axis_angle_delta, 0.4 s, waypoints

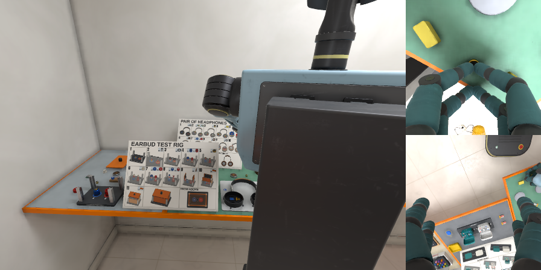R 332 -361 379, 0 0 -100, 0 100 0, 112, tips 19 -66 131, 19 66 131, -19 66 131, -19 -66 131. L 323 -73 18, 0 0 -100, 83 -56 -1, 0, tips 19 8 130, 19 -7 130, -19 -6 130, -19 5 130. Base. Camera -428 62 590, 85 39 -35, 42 -91 0

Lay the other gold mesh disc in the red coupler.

right position: 0.0 0.0 0.0; index: 0.0 0.0 0.0
left position: 0.0 0.0 1.0; rotation: -0.84 0.51 -0.17 0.1; thumb: 0.0 -1.1 -0.5; index: 0.0 1.7 -0.9; middle: 0.0 1.7 -0.9; ring: 0.0 -1.7 -0.9
base: 0.0 0.0 0.0
